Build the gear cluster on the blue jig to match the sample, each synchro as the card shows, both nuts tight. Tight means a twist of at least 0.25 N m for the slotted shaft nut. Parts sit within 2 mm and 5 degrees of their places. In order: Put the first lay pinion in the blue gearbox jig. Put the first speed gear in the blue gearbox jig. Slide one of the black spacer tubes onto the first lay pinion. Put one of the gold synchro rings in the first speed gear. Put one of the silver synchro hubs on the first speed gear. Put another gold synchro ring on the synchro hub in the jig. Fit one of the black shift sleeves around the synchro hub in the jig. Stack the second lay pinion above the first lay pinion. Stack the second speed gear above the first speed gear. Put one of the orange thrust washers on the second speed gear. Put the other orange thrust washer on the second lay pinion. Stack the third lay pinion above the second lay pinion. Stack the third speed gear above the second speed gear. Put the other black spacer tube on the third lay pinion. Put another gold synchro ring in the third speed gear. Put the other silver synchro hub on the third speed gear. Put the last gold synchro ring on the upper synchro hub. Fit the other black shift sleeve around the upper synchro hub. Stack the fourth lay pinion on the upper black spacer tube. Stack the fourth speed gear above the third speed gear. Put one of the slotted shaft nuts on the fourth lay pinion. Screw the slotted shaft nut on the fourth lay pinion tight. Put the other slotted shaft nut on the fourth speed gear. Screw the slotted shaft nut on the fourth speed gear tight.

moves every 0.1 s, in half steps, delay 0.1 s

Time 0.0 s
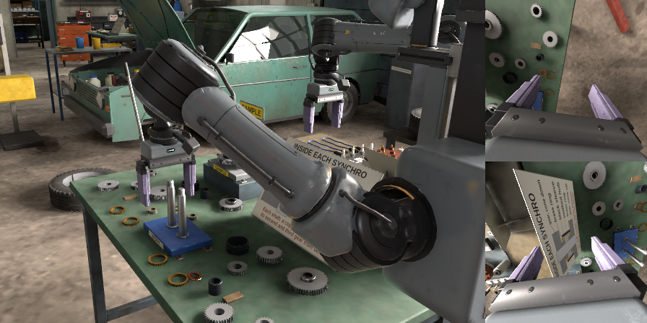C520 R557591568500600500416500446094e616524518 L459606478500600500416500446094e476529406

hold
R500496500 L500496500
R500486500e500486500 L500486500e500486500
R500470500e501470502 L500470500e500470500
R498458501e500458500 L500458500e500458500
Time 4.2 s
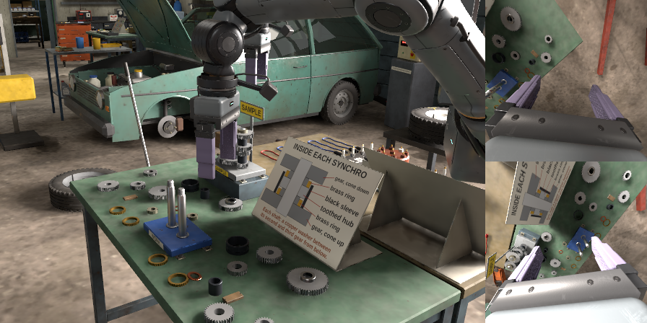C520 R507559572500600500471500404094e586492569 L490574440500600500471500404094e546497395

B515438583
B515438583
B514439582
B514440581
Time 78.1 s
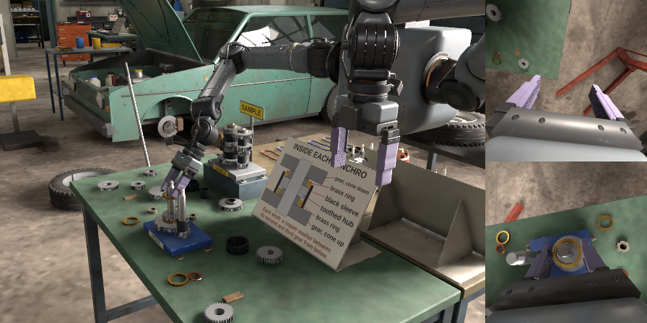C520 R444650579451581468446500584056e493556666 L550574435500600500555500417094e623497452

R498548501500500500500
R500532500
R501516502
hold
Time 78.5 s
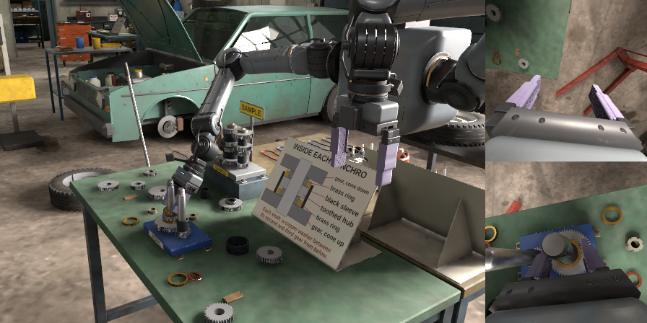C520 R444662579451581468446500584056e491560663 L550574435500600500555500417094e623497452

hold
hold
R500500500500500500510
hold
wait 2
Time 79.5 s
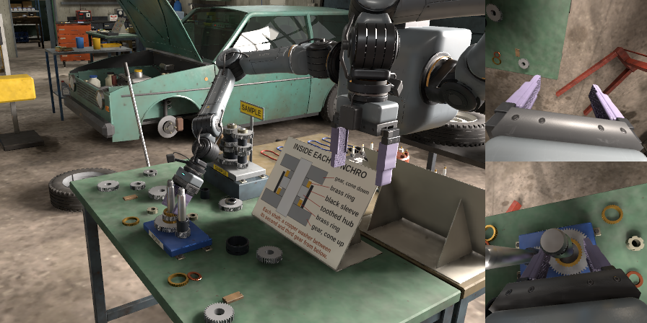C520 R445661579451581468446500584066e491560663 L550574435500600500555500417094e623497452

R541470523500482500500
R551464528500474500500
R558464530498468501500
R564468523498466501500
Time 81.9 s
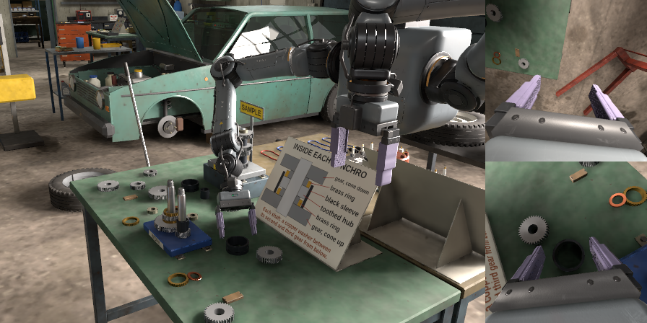C520 R498669551514577438403500478087e487566652 L550574435500600500555500417094e623497452

R499514503e497502492
R497526503e497510486
R499528503497500499500e498512490
R501520502e500510494
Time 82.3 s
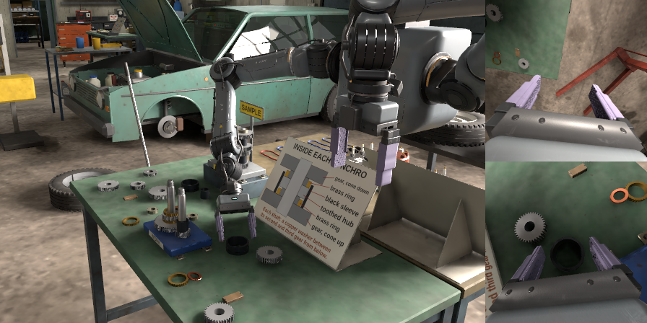C520 R498673552514577438403500478087e487567650 L550574435500600500555500417094e623497452

R499512503500500500500e501508497
R500504500
hold
R500500500500500500460
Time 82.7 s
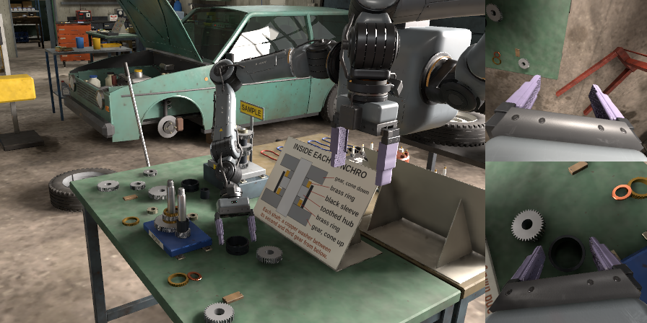C520 R498675552515576437403500478087e487568650 L550574435500600500555500417094e623497452

R500500500500500500460
R498500501500500500460
hold
R500500500500500500460
R500500500500500500490
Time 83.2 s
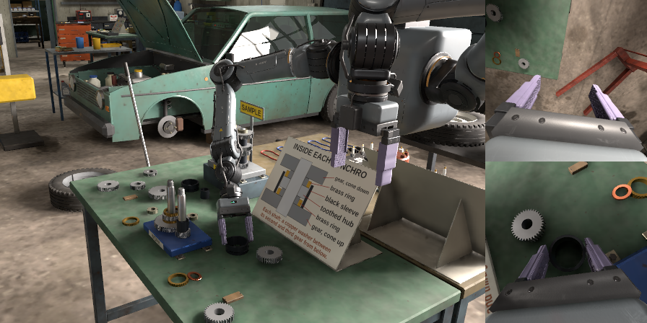C520 R498675552515576437403500478070e487568650 L550574435500600500555500417094e623497452

R500500500500500500490
R500500500500500500490
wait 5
R500484500
R500466500500502500500
R497446499500510500500
R496434500500518500500
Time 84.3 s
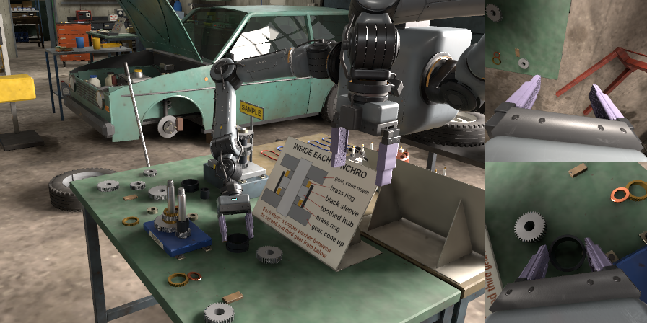C520 R498672552514576437402500478070e487567651 L550574435500600500555500417094e623497452

R492424501500526500500
R486418503500530500500
R475416507500534500500
R466418512500534500500e518466538
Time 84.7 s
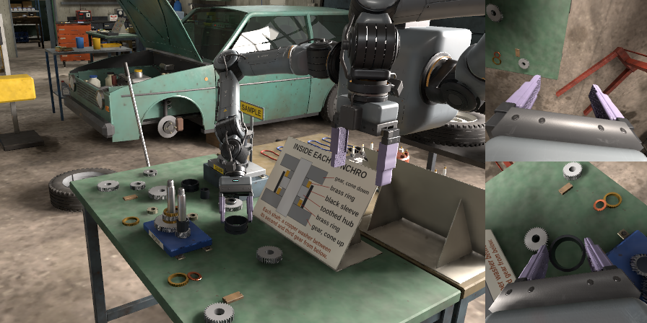C520 R495653553500577436400500500070e491559663 L550574435500600500555500417094e623497452

R458424518500534500500e518466538
R453428522500534500500
R446434526500534500500
R438442529500534500500
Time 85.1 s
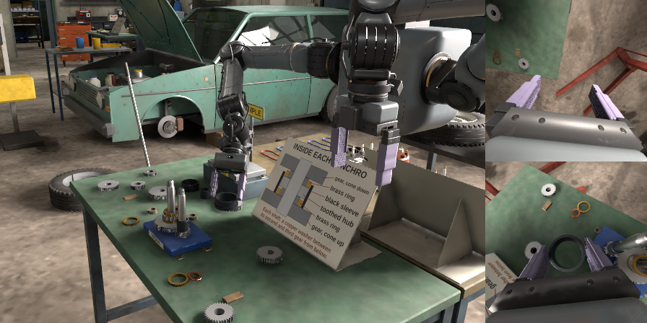C520 R487639556485577438403500523070e494554669 L550574435500600500555500417094e623497452

R431452532500534500500
R426464536500534500500
R420474538500536500500
R418482539500536500500
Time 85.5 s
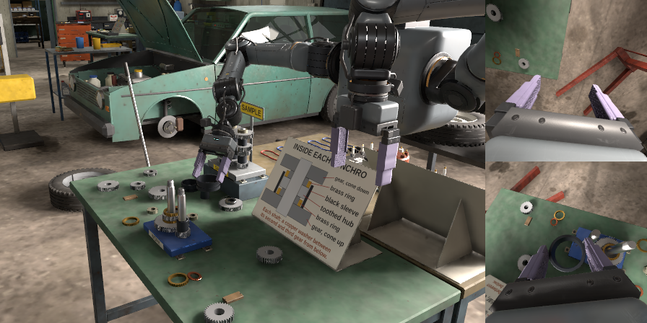C520 R472628563470577443412500547070e498551675 L550574435500600500555500417094e623497452

R417490541501534502500
R420494542501534502500
R429500539500534500500
R439502531500534500500e489494487
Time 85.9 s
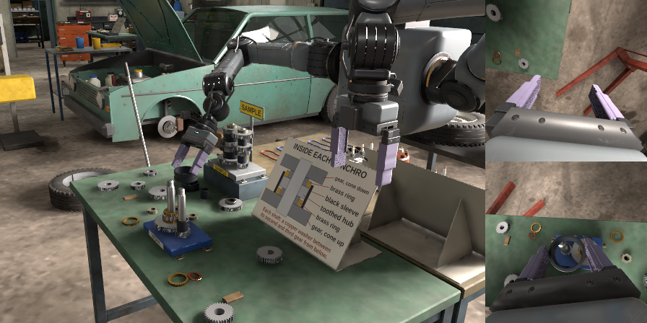C520 R454626572456577454428500569070e499550676 L550574435500600500555500417094e623497452

R453502524501528502500e486490486
R466500519501522502500
R483504511500512500500
R495508504
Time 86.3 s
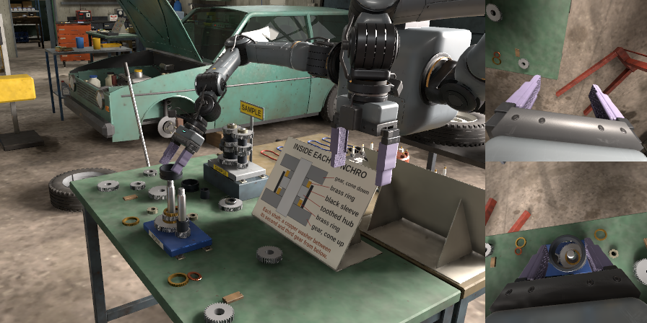C520 R444626578446576464444500583070e497549673 L550574435500600500555500417094e623497452

hold
hold
hold
R504510500
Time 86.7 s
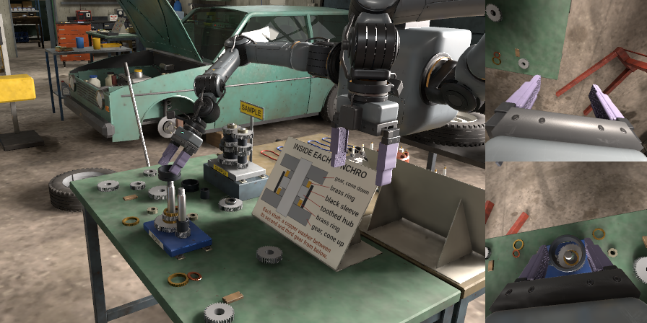C520 R443627579446577465445500584070e497549673 L550574435500600500555500417094e623497452

R508520504
R510524505
R508524505
R503528501
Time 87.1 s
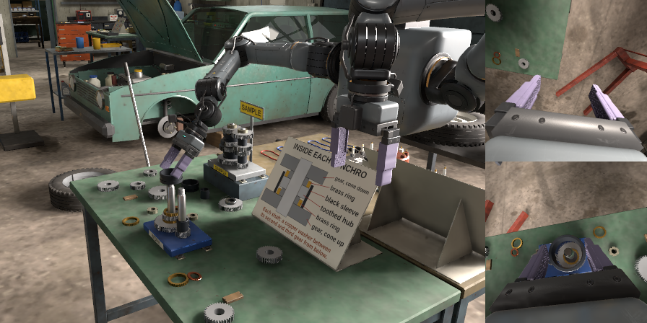C520 R444631579446577465445500584070e497550673 L550574435500600500555500417094e623497452

R500540500
R500556500
R503568501498500501500
R503566501494500507500
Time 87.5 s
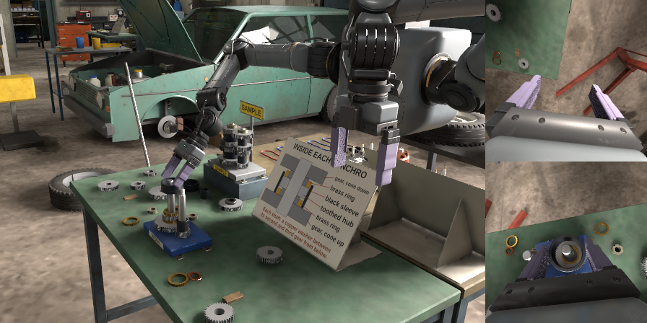C520 R445640579446577465445500584070e496553672 L550574435500600500555500417094e623497452

R503558501492500514500
R505542502492500514500
R503526503492500512500
R499516503495500508500
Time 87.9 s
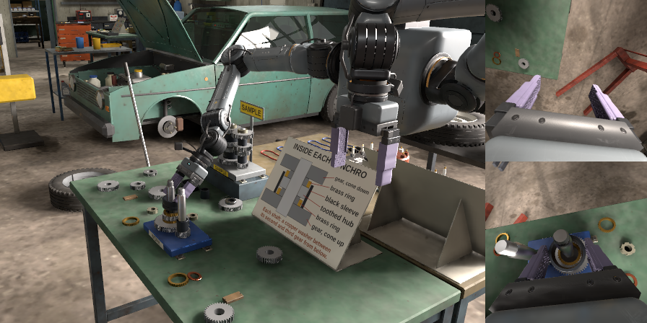C520 R446653579441571461445500584070e495558670 L550574435500600500555500417094e623497452

R498512501
R497508497
R494506496
R495506498
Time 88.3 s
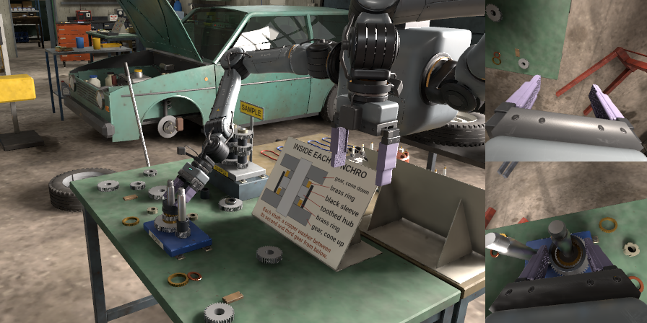C520 R445656580438568460445500584070e495560669 L550574435500600500555500417094e623497452

R497508499e495500491
R499506498e495500491
R497502497e495498493
R495502498
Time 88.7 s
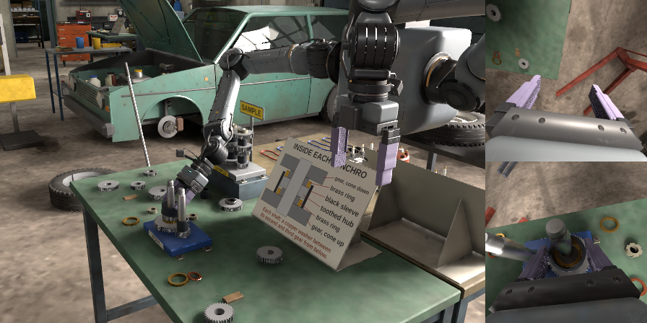C520 R444658579438568460445500584070e494561667 L550574435500600500555500417094e623497452

R495502498501500497500
R497504497504500494500
R497502497505500492500
R497504497507500489500
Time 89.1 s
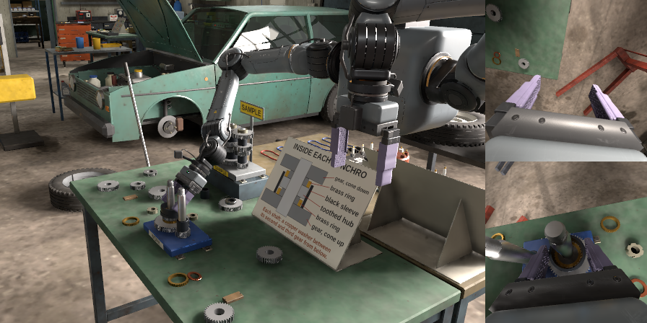C520 R444659579440570461445500584070e493560666 L550574435500600500555500417094e623497452

R497504499508500488500
R498502501505500492500
R500500500
hold
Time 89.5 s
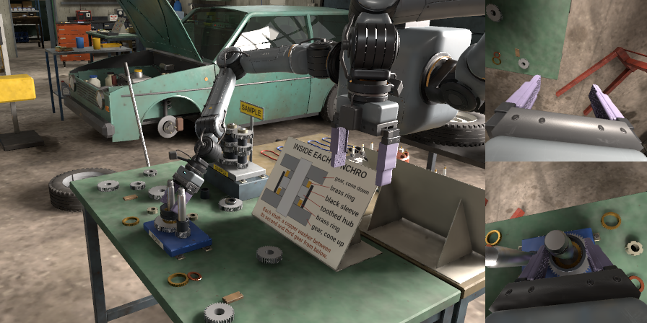C520 R443660578446576465445500584070e492559664 L550574435500600500555500417094e623497452

hold
R500506500
R500514500
R500516500
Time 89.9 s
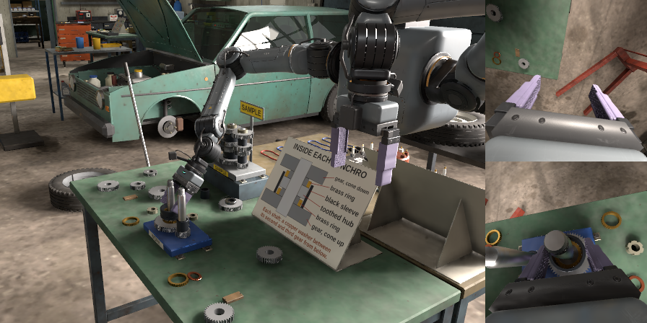C520 R443660578446576465445500584070e491559664 L550574435500600500555500417094e623497452

R500514500
R498510501
R497506499
R500502500
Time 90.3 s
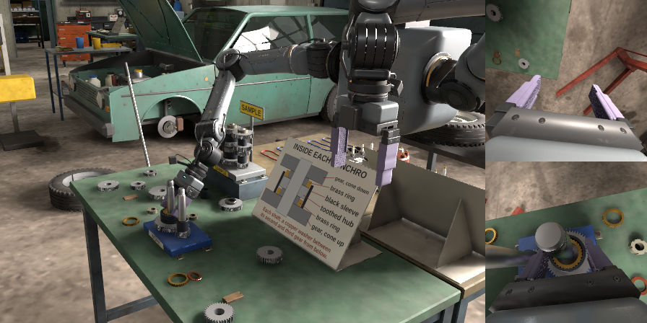C520 R443664578446576465445500584070e491561662 L550574435500600500555500417094e623497452

R503500501500500500510
hold
hold
hold
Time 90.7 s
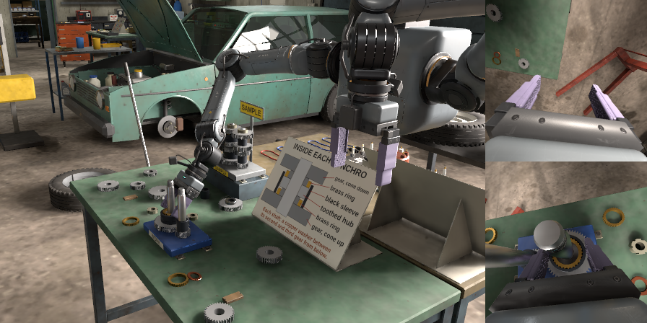C520 R443664578446576465445500584070e491561662 L550574435500600500555500417094e623497452

R503498501
R514486508
R523474517500500500492
R529470528
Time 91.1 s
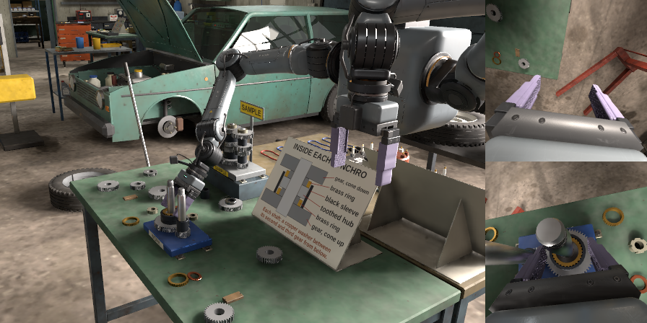C520 R445662579446576465445500584080e492560664 L550574435500600500555500417094e623497452

R528470536
R509472552
R483474570500502500500
R462476582500508500500
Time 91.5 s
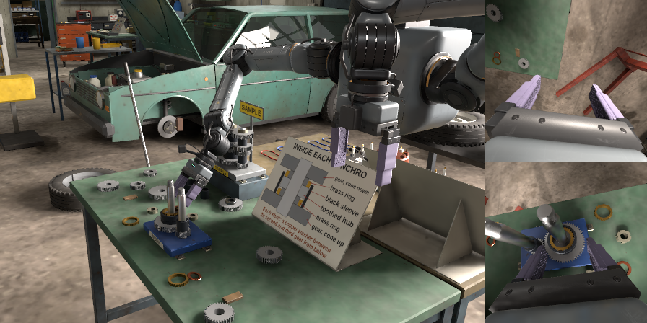C520 R449656587446576465446500584071e498557674 L550574435500600500555500417094e623497452

R449478587501514497500
R443482589501520497500
R440484590501526497500
R440490592501528497500
